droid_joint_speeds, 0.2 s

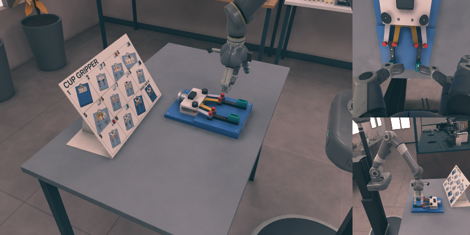R joints -6 28 -30 117 9 47 42, 504 -158 137, 0 0 -100, -2 -100 0, 30, tips 0 -28 157, 30 122 160, 0 25 160, -30 124 157. Torso joints 831. Base. Camera 280 821 750, 33 -72 -61, -91 -42 0

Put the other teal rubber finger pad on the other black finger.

[-0.20, -0.01, -0.04, -0.28, -0.19, 0.33, 0.20, 0.80, 0.000, 0.000, 0.000, 0.000, 0.000, 0.000, 0.000, 0.000, 0.000, 0.000, 0.000, 0.000, 0.000, 0.000, 0.000, 0.00]
